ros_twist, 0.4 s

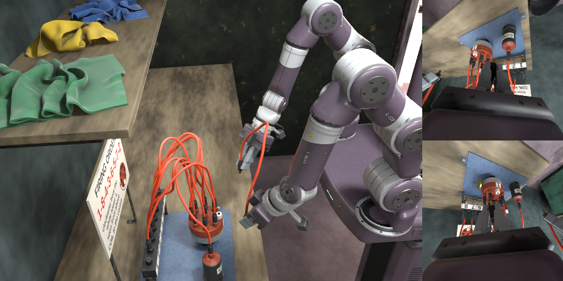R 375 -101 1082, 48 31 -82, -56 83 -2, 13. L 388 130 1080, 46 -35 -82, 62 79 0, 14. Base. Camera 468 797 1831, 0 -81 -58, -100 4 -6

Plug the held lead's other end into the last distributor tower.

right_twist: {linear: {x: 0.006, y: 0.064, z: -0.008}, angular: {x: -0.04, y: 0.05, z: -0.26}}
right_gripper: {position: 0.000}
left_twist: {linear: {x: 0.068, y: 0.083, z: -0.033}, angular: {x: 0.01, y: 0.02, z: -0.07}}
left_gripper: {position: 0.000}
cmd_vel: {linear: {x: 0.000, y: 0.000}, angular: {z: 0.000}}
